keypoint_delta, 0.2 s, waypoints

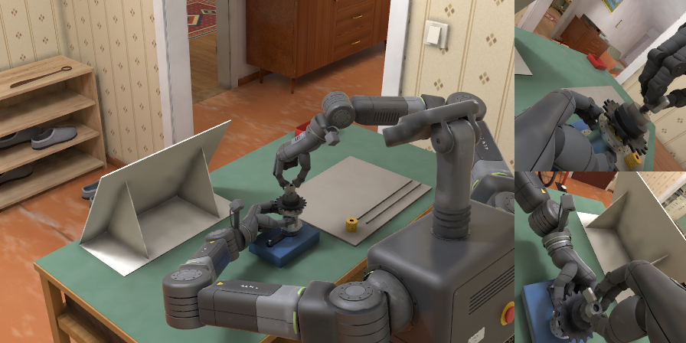R 86 810 1379, 0 100 0, -100 0 3, 10, tips 12 36 123, 24 63 125, 6 59 125, -10 42 56, -22 42 51. L 77 904 1375, 95 15 26, 27 0 -96, 34, tips 16 -23 124, 24 -72 126, 6 -72 125, -10 -43 56, -22 -42 51. Base. Camera 991, 0 49 87, 100 0 0

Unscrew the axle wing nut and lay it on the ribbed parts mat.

R500498498489501500510501500t504517494i499490497m500492496r500502499l501499500 L500500500496499514504499486t505463485i497520494m499517494r500500500l501500500 B500500500
